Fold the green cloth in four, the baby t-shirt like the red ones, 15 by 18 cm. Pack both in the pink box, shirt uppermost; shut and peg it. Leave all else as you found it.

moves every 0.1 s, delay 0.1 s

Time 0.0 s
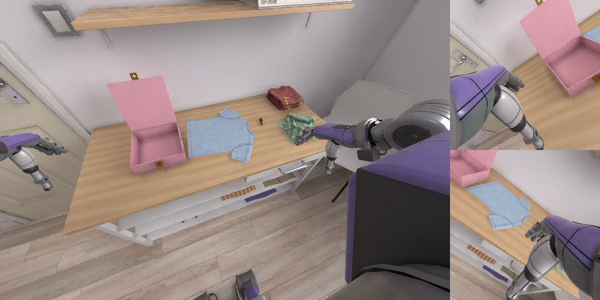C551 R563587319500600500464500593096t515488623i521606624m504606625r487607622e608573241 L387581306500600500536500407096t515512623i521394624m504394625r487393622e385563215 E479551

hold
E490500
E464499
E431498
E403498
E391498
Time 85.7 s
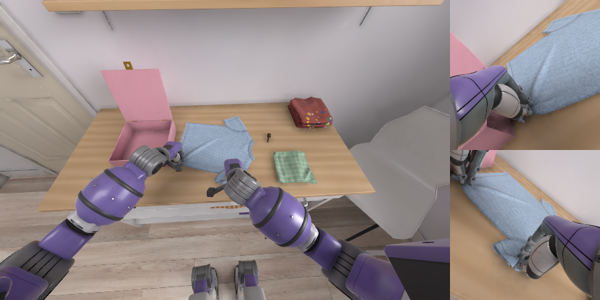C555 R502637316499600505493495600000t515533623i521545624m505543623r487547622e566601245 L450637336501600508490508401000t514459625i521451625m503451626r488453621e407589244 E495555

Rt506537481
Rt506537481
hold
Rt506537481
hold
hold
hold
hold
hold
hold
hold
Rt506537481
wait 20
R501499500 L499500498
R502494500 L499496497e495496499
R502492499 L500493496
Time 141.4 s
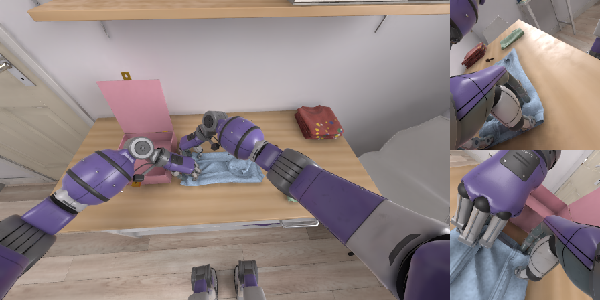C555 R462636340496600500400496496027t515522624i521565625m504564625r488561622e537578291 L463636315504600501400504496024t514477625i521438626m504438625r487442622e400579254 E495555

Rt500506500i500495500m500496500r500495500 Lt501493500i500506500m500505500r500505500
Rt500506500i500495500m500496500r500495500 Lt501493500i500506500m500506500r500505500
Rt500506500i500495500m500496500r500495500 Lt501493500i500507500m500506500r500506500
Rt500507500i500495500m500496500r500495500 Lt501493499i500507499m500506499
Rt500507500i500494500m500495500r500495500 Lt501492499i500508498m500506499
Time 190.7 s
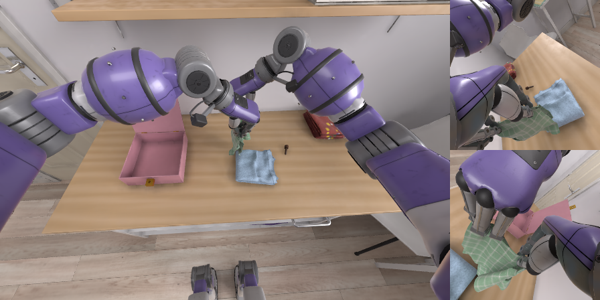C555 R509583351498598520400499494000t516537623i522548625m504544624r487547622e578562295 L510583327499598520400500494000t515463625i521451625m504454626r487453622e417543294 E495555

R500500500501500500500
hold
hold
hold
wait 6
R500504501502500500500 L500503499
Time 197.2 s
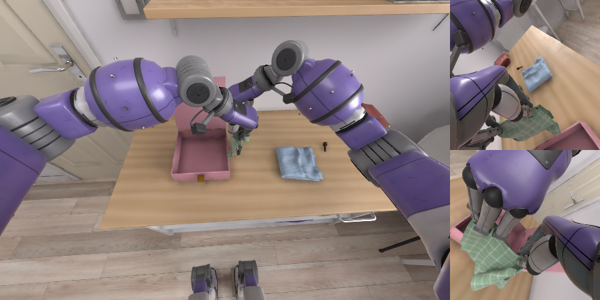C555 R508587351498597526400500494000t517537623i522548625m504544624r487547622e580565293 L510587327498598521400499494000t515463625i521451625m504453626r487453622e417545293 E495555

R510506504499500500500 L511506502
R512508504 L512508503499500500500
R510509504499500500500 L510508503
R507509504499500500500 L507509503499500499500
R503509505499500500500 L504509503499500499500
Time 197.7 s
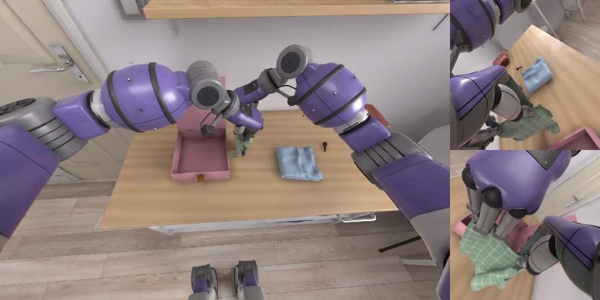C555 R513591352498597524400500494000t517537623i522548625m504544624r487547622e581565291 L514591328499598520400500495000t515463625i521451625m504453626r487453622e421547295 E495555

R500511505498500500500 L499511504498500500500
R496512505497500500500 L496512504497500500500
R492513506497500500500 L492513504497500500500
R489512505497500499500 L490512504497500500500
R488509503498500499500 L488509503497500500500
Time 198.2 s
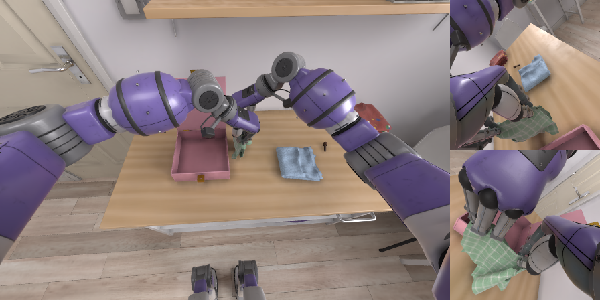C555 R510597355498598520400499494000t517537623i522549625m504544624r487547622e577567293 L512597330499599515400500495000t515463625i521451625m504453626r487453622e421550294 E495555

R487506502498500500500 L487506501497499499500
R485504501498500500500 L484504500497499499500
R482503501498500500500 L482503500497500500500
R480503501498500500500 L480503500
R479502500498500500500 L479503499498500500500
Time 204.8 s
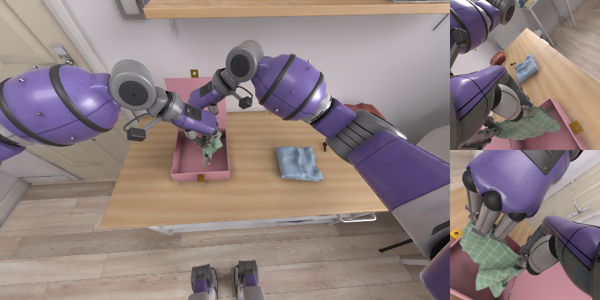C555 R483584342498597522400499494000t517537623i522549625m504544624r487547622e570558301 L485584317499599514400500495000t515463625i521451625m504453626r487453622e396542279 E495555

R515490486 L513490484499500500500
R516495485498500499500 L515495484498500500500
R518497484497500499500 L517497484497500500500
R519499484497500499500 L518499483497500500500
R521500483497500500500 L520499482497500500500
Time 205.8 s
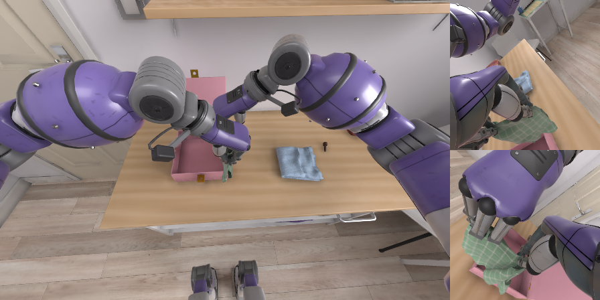C555 R502579324499599514400499495000t517537623i522549625m504544624r487547622e590557290 L504579299499600507400500495000t515463625i521451625m504453626r487453622e409543289 E495555

R528500483497500499500 L527500482496500499500e524502514
R528500485497500500500 L528500484496499499500
R528500487496499500500 L527500486497500500500
R528500489 L527500489497500500500
R528501491498500499500 L528501490
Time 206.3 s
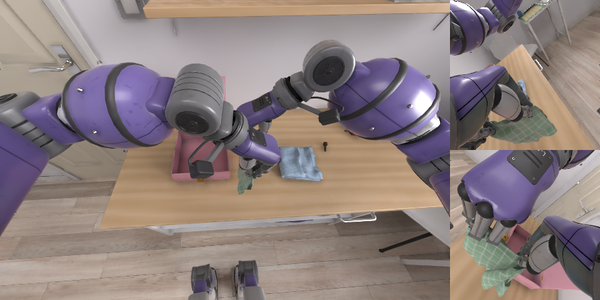C555 R516579316499600508400499494000t517538623i522549625m504544624r487547622e602555280 L518579291500600502400500495000t515463625i521451625m504453626r487453622e422544296 E495555

R531503492 L531504491498500499500
R534505493 L533505492498500499500
R536508493 L534508493
R536510494 L535510494498500500500
R533511495 L533512494
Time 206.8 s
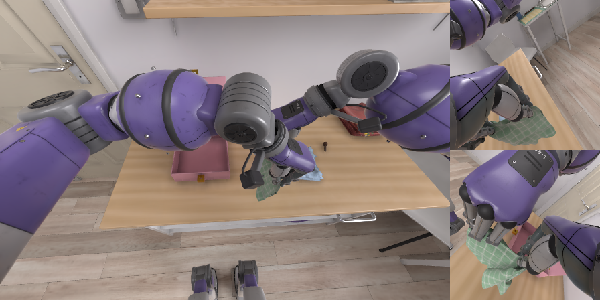C555 R533582312499600507400499494000t517538623i522549625m504544624r487547622e614548266 L534581287500600498400500494000t515463625i521451625m504453626r487453622e439547300 E495555

R530513496 L530513495498500499500
R524514497 L524515496
R519516498 L518516497498500499500
R512519498 L511520498
R507522499 L506523498e504510496
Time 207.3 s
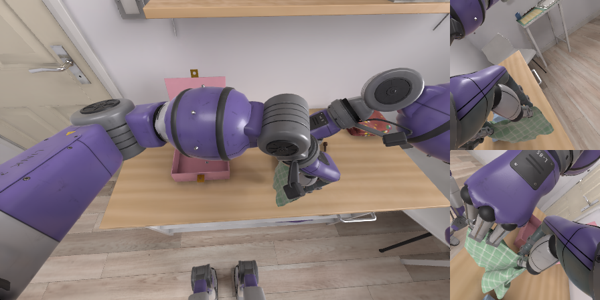C555 R545589310499600507400499495000t517538623i522549625m504544624r487547622e619543257 L546588285500600495400500495000t515463625i521451625m504453626r487453622e449552299 E495555

R503525499 L503526498
R501527500 L501528499
R497527499 L497528499
R493526500499500500500 L493527499501500500500
R488523499e493514507 L488524498
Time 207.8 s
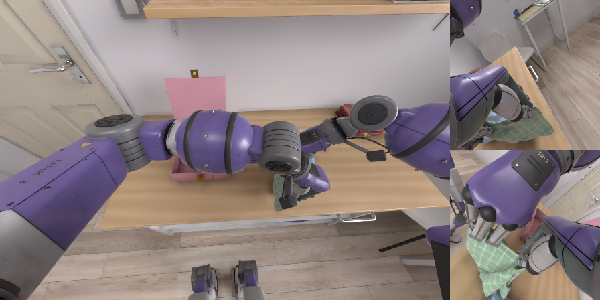C555 R545602310499600507400499495000t517538623i522549625m504544624r487547622e618548257 L547602285501600495400500495000t515463625i521451625m504453626r487453622e448559296 E495555

R485520499 L485521498
R490512499 L489514498
L495506499
R500501500
hold
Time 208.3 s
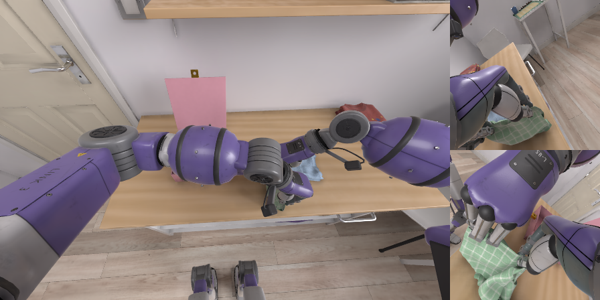C555 R541609309499600506400499495000t517538623i522549625m504544624r487547622e616552259 L542609285501600496400501495000t515463625i521451625m504453626r487453622e443562295 E495555

hold
hold
R493507500499500499500 L493509499
R486514499 L486516498501499500500
R482517499499500498500 L481520498501499499500
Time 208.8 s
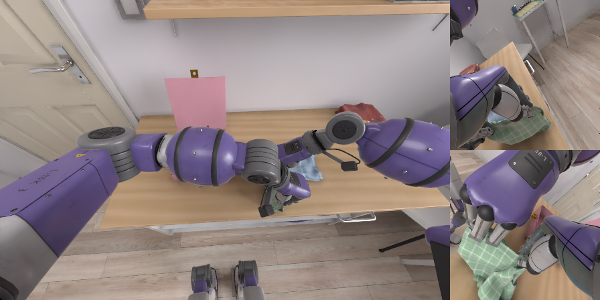C555 R538612309500600505400500495000t517538623i522549625m504544624r487547622e614555260 L539612284501600497400500494000t515463625i521451625m504453626r487453622e440563294 E495555

R483517499499500497500 L482518498501500498500
R483516499499499497500 L483517497501500497500
R483515499499500497500 L483516498501500496500
R483514499499500496500 L482516498501500496500
R482514499498500496500 L481516498502500497500e477504489
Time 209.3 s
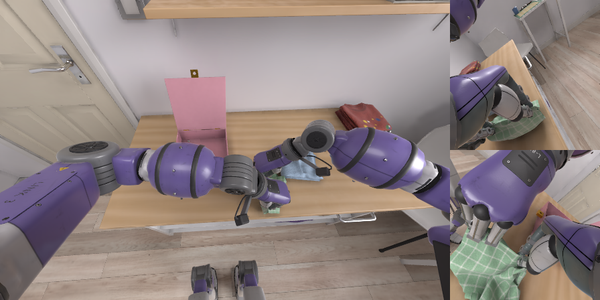C555 R529620308506600503400506494000t517538623i522549625m504544624r487547622e607564265 L531620284506600499400506494000t515463625i521451625m504453626r487453622e429568288 E495555

R482512500498500497500 L482514497502500497500
R483512500499500497500 L482513498501500497500
R483511499500500497500 L482513498500500497500
R483510499500500497500 L482512498500500498500
R483510499500500497500 L482511498500500498500
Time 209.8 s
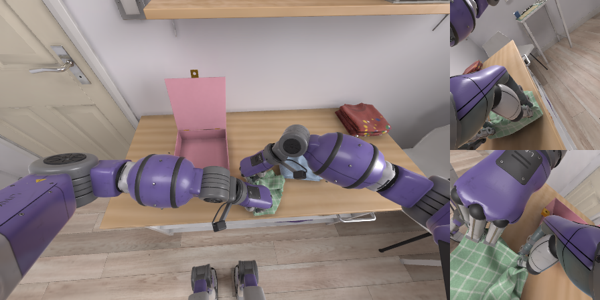C555 R520627308511599501401511494000t517538623i522549625m504544624r487547622e599571270 L522627283511599501401511494000t515463625i521451625m504453626r487453622e419569282 E495555

R483510499500500497500 L483510498500500497500
R483509499 L483510498500500497500
R483508499500500498500 L483509498500500498500
R484508499501500498500 L483508498500500498500
R484507499501500498500 L483508498500500498500
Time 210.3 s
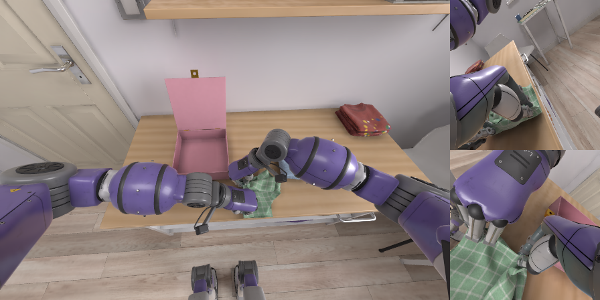C555 R512631307515599501401515495000t517538623i522549625m504544624r487546622e591576273 L513631282516599501401516494000t515463625i521451625m504453626r487453622e410569277 E495555

R484506499500500498500 L483507498500500498500
R483504499500500498500 L483506499
R484504500 L484505499500500499500
R484504500500500498500 L484504499500500498500
R484503499 L483504498
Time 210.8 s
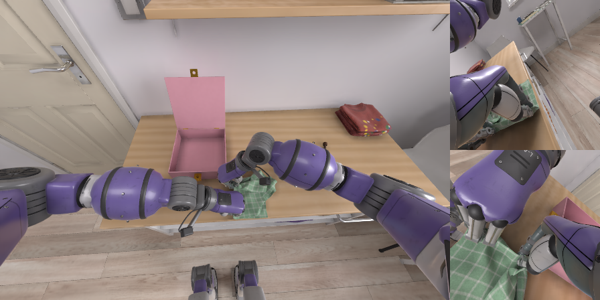C555 R503634306519598501402519495000t517538623i522549625m504544624r487547622e583580276 L505634282519598501402519495000t515463625i521451625m504453626r487453622e403566273 E495555

R484503499 L483504498500500499500
R484503499501499499500 L484503498500500499500
R485502499 L485502499
R490501500500500499500 L490501499
hold
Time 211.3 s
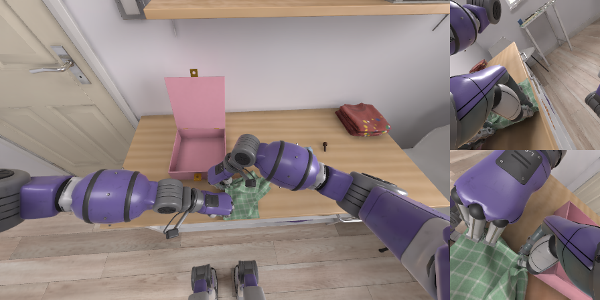C555 R496635306521598502402521494000t517538623i522549625m504544624r487547622e576583279 L497635281520598502402521495000t515463625i521451625m504453626r487453622e397562271 E495555

R500500500
hold
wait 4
R501499500 L500500499t506455474
R501499499t503531484i497480489m501495496r500504500 L500499498t505462480i497520490m501508494r500497500
R501498498t500512495i499498498m500509500r500508500 L500499497t502484493i499502498m500494498r500492500
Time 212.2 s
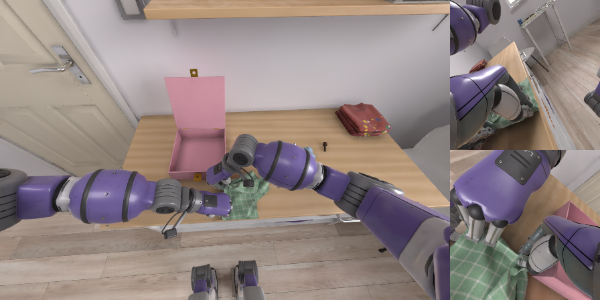C555 R496635306521598501402521495000t517538623i522549625m504544624r487547622e576583279 L497635281520598502402520495000t515463625i521451625m504453626r487453622e397562271 E495555

R501498497t499491501i499515500m500522503r499517500 L501498497t500507499i500484501m500482500r499482500
Rt499485502i499518501m501522502r500519500 Lt500514500i499480500m500478501r500478501
R500500499t499481502i499519499m501517501 Lt501518500i500480499m500482500r500486500
Rt499490501i500509500r501508500 Lt500510501i500491500m500492500r501494500
Rt500497500m500502500r500503500 Lt500503500i500498500m500499500
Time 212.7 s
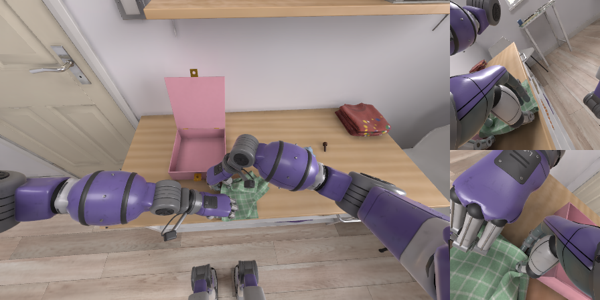C555 R496634305521598502402521495030t515524624i520569625m504568625r487568622e577582278 L497634280520598501402520495030t515475624i521430625m504430625r487431622e397562270 E495555

Rt500501500i500499500r500501500
Ri500499500 Lt500499500
L501500500
L502499499
L502499499
hold
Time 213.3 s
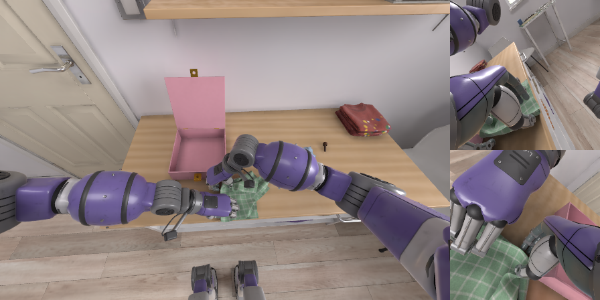C555 R496635305521598501402521494030t515524624i521570625m504569626r487570622e577582278 L498634280520598502402520495031t515476624i521430625m504430625r488431622e397562270 E495555

hold
hold
R501491499500500504500t500496500i500504500m500504500r500504500 L500492500500500503500t500504500i500497500m500496500r500495500
R502483498500500507500 L500484500499500507500
R504478498499500509500 L500479501499500509500i500497500m500497500
R504479498499500510500 L500479501499500510500r500499500
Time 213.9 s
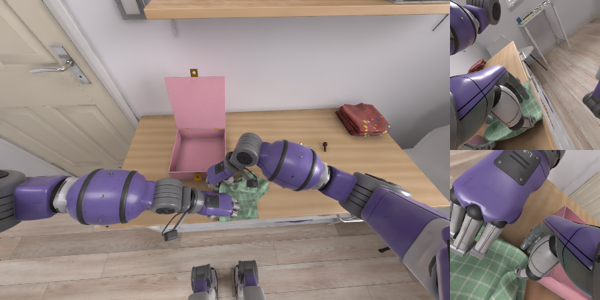C555 R496630304514599501401514494037t515521624i521573625m504573626r487573622e581581277 L498630280514599501401514494037t515479624i521428625m504427625r488426622e398561272 E495555

R504481499499500510500 L499481501499500510500
R505484499499501509500 L499484500499500509500
R506487500499502506500 L498487500500499506500
R507488500500504503500 L497488501500498503500e499492505
R509488501500504500500 L496488501500497501500e496492501
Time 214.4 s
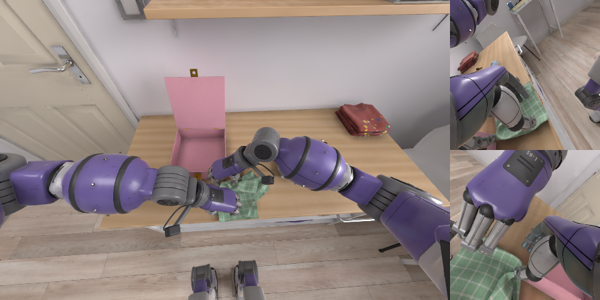C555 R498621304500600500400500496038t515520624i521574625m504573626r487574622e588579274 L496621280500600500400500493038t515480624i521427625m504427625r488426622e399557276 E495555

R512488501500504500500 L496489501500497500500e495493499
R516488502500505500500 L495489501500497499500
R519489502500506500500 L495490502500497500500
R523489503500506499500 L494489502500497500500
R526490503499505500500e522483492 L494490502500497500500
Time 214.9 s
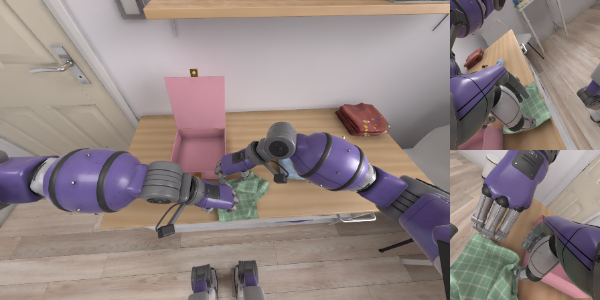C555 R506615305500600501400500506038t515520624i521574625m504573626r487574622e596574271 L494616281500600500401500488038t515480624i521427625m504427625r488426622e396553275 E495555

R528491504499505500500 L494491503500497500500
R531491505500505500500 L494492503500497500500
R533493505500505500500 L493493503500497500500
R534494505500505500500 L493494502500497500500
R533495506500505500500 L494495502500497500500
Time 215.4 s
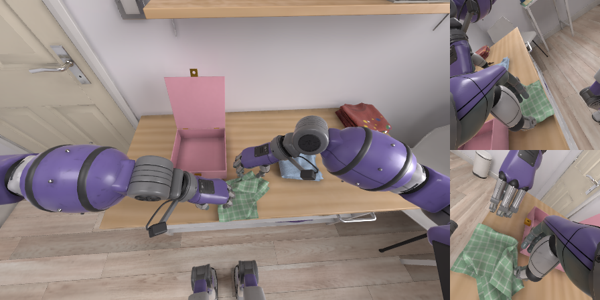C555 R522610307500600500401500515038t515520624i521574625m504573626r487574622e608563264 L491611282500600500402500482038t515480624i521427625m504427625r488426622e393550273 E495555

R534496506500505499500 L494496503
R533497506500504499500 L494497503500498500500
R533497507500504500500 L494498504500498500500
R532498506500504500500 L494499503500498500500
R530499506500503500500 L495499502500498500500
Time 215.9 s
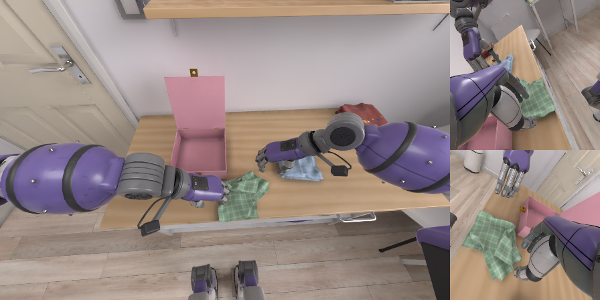C555 R539608310500600500403500523038t515520624i521574625m504573626r487574622e617551256 L487609284500600500402501478038t515480624i521427625m504427625r488426622e390549270 E495555

R531500506500503500500 L495499502500498500500
R527500506500503500500 L495500502500498500500
R517500504 L497500502
R507500502
hold
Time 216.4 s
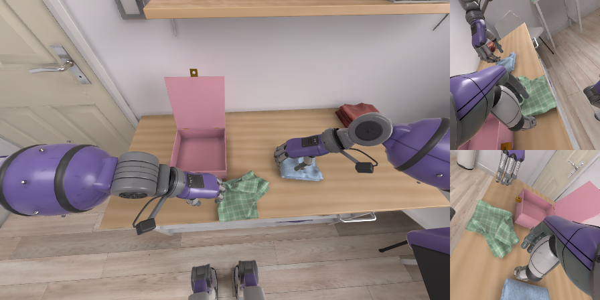C555 R551608313500600500404500527038t515520624i521574625m504573626r487574622e620544252 L485609285501600500403501475038t515480624i521427625m504427625r488426622e389548269 E495555

hold
L507500500500502501500t500497500i500503500m500503500r500503500
L514501500500504501500t500495500i500502500m500501500
L519501501500505500500t501488498i500506499m500504499
L519502501500505500500t500497500i500502500m500501500
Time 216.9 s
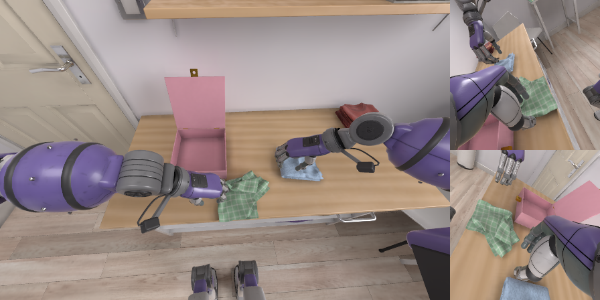C555 R551608312500600500404500527038t515520624i521574625m504573626r487574622e620545252 L489609285500600500402500479032t515476624i521429625m504428625r488428622e393549273 E495555

L519502500500505500500t500503500i500500501
L520503500500505500500i500498501
L521505500500506499500i500499500
L522506501500507499500t500501500e521503517
L522508501500507500500
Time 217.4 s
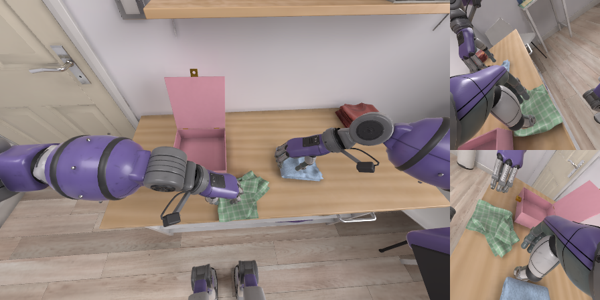C555 R551608312500600500404500527038t515520624i521574625m504573626r487574622e620545252 L499611285500600500401500489032t515477624i521430626m504429625r488429622e403552282 E495555

L522508501500508500500
L522510500500508500500
L521510500500508500500
L520511500500508500500
L519512501500508499500
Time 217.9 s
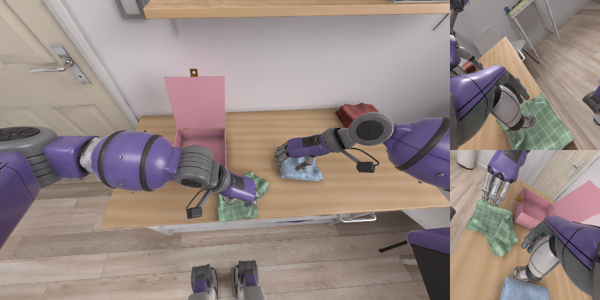C555 R551608312500600500404500527038t515520624i521574625m504573626r487574622e620545252 L511616285500600500400500503032t515477624i521430625m504429625r488429622e415555289 E495555

L518514501500509499500
L517515500500509500500
L515517500500509500500
L513519500500509500500
L508520500500508500500
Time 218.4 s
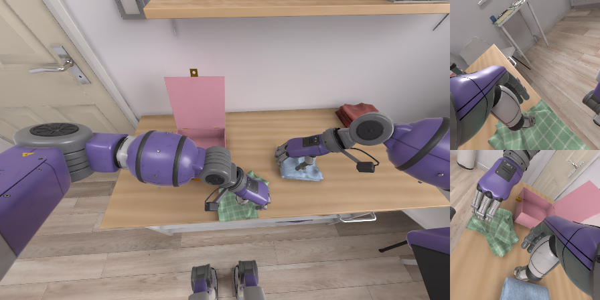C555 R551608312500600500404500527038t515520624i521574625m504573626r487574622e620545252 L520624285500600500402500519032t515477624i521430625m504429625r488429622e426558292 E495555

L505518500500506500500e511503502
L502517499500504500500
L500515500
L499515500
L500514500
